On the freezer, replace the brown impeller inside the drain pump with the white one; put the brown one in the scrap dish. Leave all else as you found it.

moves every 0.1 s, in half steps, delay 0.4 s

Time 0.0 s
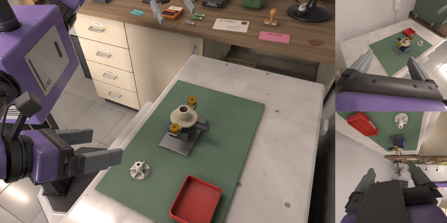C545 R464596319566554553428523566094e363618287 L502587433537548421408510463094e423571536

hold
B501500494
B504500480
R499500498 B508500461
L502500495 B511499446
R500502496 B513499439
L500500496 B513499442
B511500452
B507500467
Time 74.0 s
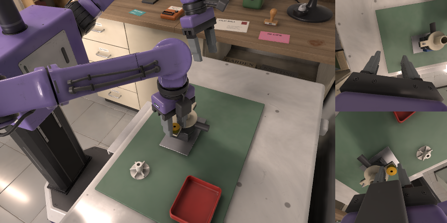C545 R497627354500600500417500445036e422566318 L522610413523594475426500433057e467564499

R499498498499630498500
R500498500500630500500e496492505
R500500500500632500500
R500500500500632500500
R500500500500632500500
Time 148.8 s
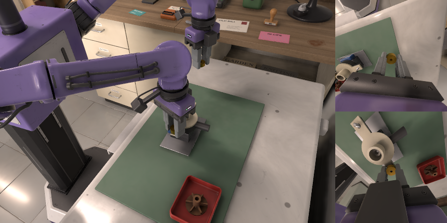C545 R497628354500600500564500423025e421563320 L519619415500600500582500558027e470561483

R500498500 L484500443
R502476499 L477502410
R498448494501498497500 L472500392
R485424484498486494500 L468502385
R466416470496472491500 L468502385
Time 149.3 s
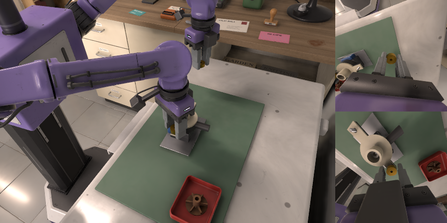C545 R497629354500600500559500420037e421563321 L518619413500600500582500558027e470561482

R445426450492464484500 L472510399500498500500
R433444434491462479540 L477516417
R425456425489462476540 L486514449
R422460425487462477540 L493508478497500499500
R423460426486462478540
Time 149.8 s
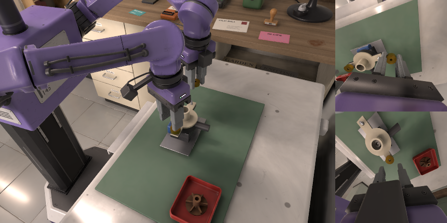C545 R494615351504600499567497426037e416558319 L512620389500600501582500558027e472562464

R422460429484464479540 L499498503
R431464435482462483529
R443472442481464486500
R464482464487474492500
hold
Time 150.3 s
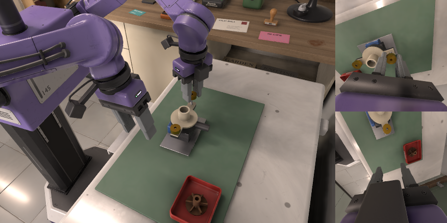C545 R477605334523597494583477450067e391554302 L510622380500600500581500558027e472564455

hold
hold
hold
L500506500
L500510500
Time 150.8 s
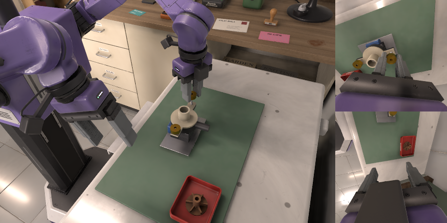C545 R468600325534594491589465470080e374559294 L510622380500600500581500558027e472564455

L500514500
L500512500
L498510501
L498508501
R500500500 L498508501
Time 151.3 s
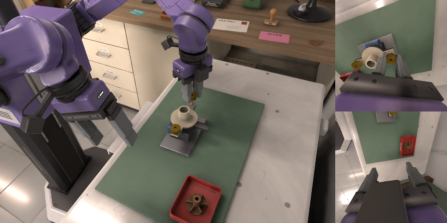C545 R468600325533594491589466470080e374559295 L510623380500600500581500558027e472564455

L500508500
hold
hold
hold
L500504500
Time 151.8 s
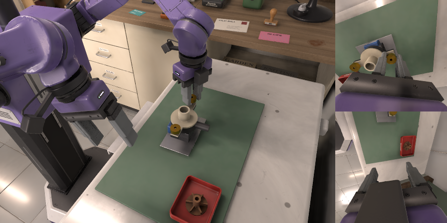C545 R468600325533594491589466470080e374559295 L510626380500600500581500558027e472565455

L500510500500508500500
L500510500500546500500
L500504500500588500500
L500504500500618500500
L500504500500630500500
L500504500500632500500
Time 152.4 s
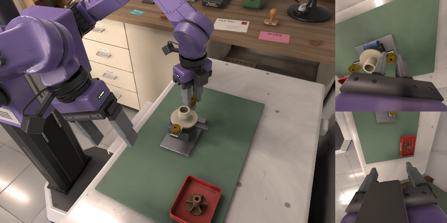C545 R468600325533594491589466470080e374559295 L510627380500600500583500556027e473566455

L500504500500632500500
L500504500500632500500
L502504499500632500500
L502504499500632500500
L502504499500632500500
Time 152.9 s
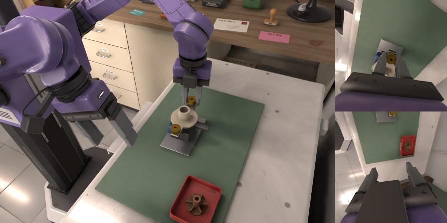C545 R468600325533594491589465470080e374558295 L510627380500600500595500468027e473567455

L502504499500632500500
L502504499500632500500
L502504499500632500500
L502504499500632500500
L502504499500632500500
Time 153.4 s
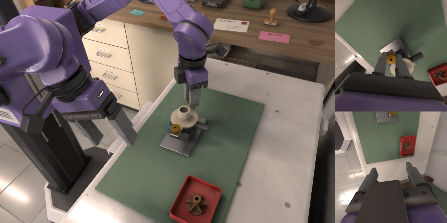C545 R468600325533594491589465470080e374559295 L510627380500600500521500402027e474567456

L502504499500634500500
L502504499500634500500
L502504499500632500500
L502504499500632500500
L501504497500632500500
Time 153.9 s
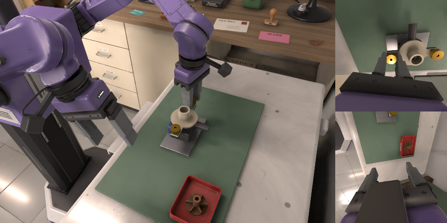C545 R468600325533594491589465470080e374559295 L510627380500600500427500431027e474568456

L501504497500632500500
L501504497500632500500
L501504497500632500500
L499504498500632500500
L499504498500632500500
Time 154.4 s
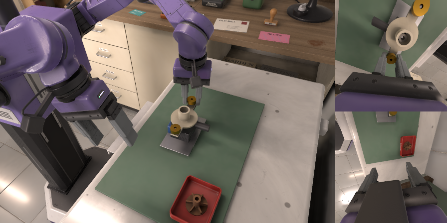C545 R468600325533594491589465470080e374559295 L510627380500600500404500527027e474568456

L499504498500632500500
L499504498500632500500
L499504498500626500500
L500504500501588502500
hold
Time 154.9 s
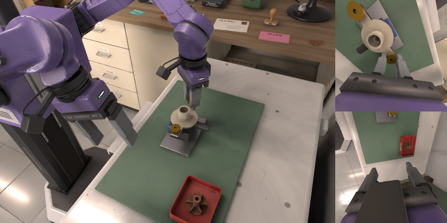C545 R468600325533594491589466470080e374559295 L510627380500600500473500596027e474569456

L500504500500512500500
hold
hold
L500504500500500500510
L500504500500500500509
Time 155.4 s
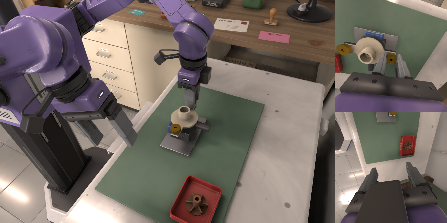C545 R468600325533594491589465470080e374559295 L510627380500600500541500591027e475569456

hold
hold
L499498498500492500500
L499498498500454500500e497494495
L500500500500412500500
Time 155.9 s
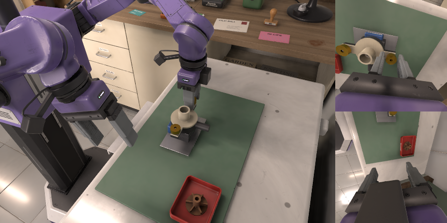C545 R468600325533594491589466470080e374559295 L510628380500600500541500591036e475569456

L500500500500382500500
L499500503500372500500
L501500502500368500500
L500500500500368500500
L500500500500368500500
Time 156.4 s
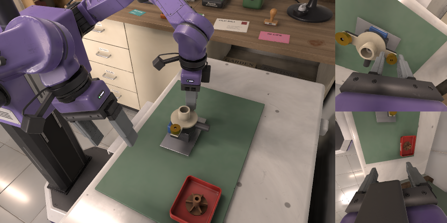C545 R468600325533594491589466470080e374558295 L510628380500600500508500600036e474568456

L500500500500370500500
L500500500500370500500
L500500500500370500500
L498500501500368500500
L498498501500368500500e496492501
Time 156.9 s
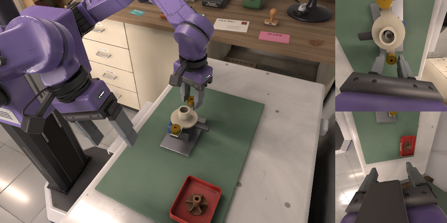C545 R468600325533594491589466470080e374558295 L510628380500600500419500558036e474568456

L500498500500370500500
L500498500500370500500
L500500500502370499500
L500500500502368499500
L500500500500368500500
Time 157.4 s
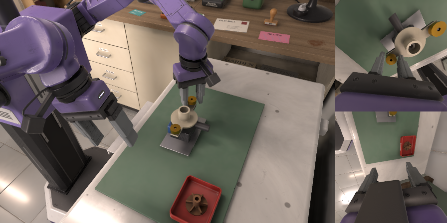C545 R468600325533594491589466470080e374558295 L510628380499600500408500461036e474568456

L500498500500368500500
L498498501500370500500
L498500501500370500500
L498500501500370500500
L501500502500368500500
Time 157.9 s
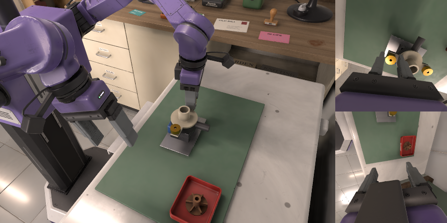C545 R468600325533594491589466470080e374559295 L510628380500600500486500401036e474567455

L501500502500368500500
L500500500500368500500
L500500500500370500500
L500498500501370502500e494492494
L500498500501370502500
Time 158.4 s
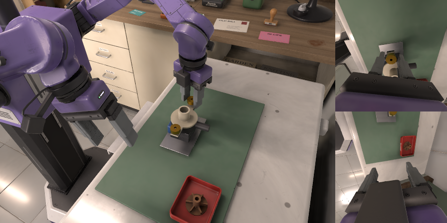C545 R468600325533594491589466470080e374559295 L510628380500600500578500437036e474567456

L500498500500376500500
L500500500502414499500
L498500501500458500500
hold
L500500500500500500464
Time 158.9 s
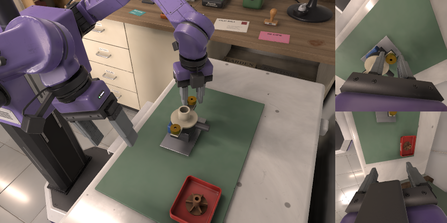C545 R468600325533594491589466470080e374559295 L510627380499600500594500534036e473566455

hold
hold
L500500500500500500500
L500500500500508500500
L500500500500546500500
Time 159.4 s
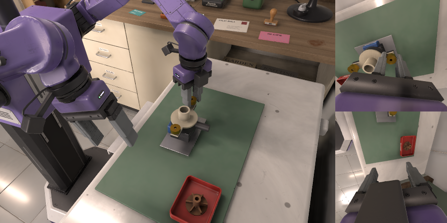C545 R468600325533594491589466470080e374559295 L510627380500600500581500558026e473566455

L500500500500590500500
L500500500500620500500
L500500500500628500500
L500500500500630500500
L500500500500630500500
L500500500500632500500
